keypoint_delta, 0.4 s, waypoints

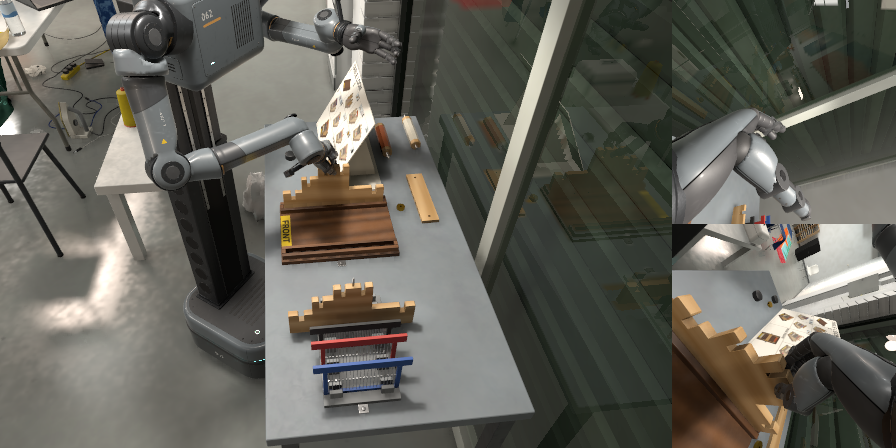R -9 937 1192, 51 85 14, -18 -5 98, 9, tips 17 37 120, 25 63 123, 6 62 123, -14 44 56. L 101 563 1235, 10 -16 -98, -97 -22 -6, 96, tips 17 13 122, 29 -106 123, 6 -107 125, -18 -107 121. Base. Camera 1105, 0 70 71, 100 0 0

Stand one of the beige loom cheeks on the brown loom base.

R499497499498502494496502502t500498500i500501500m500501500r500499501 L503500500499501500499501500 B500500500
